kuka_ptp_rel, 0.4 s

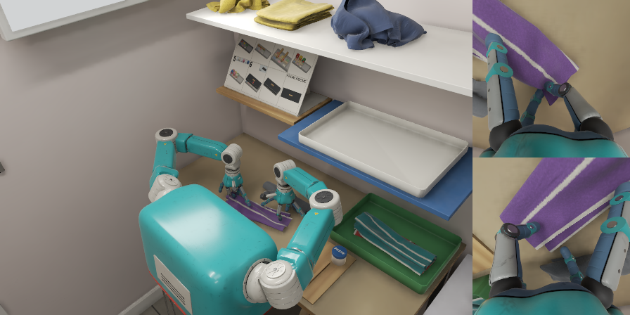R joints 100 9 -85 65 -79 82 -124, 446 74 22, -9 -3 -100, 94 32 -9, 50, tips 0 -31 123, 96 0 109, 0 31 123, -96 0 109. L joints 68 75 -60 129 -86 89 -103, 353 275 49, -9 -1 -100, -99 -15 9, 0, tips 0 -6 120, 85 0 117, 0 -20 121, -75 0 122. Torso joints 305. Base. Camera -380 -707 1153, 50 63 -59, 74 -66 -8

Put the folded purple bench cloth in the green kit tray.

R: PTP_REL {A1 -0.81, A2 -0.63, A3 -0.52, A4 -0.96, A5 -0.50, A6 -0.63, A7 -0.54}
R: GRIP(49.8)
L: PTP_REL {A1 0.00, A2 -0.02, A3 -0.01, A4 -0.06, A5 0.00, A6 0.00, A7 -0.04}
L: GRIP(0.0)
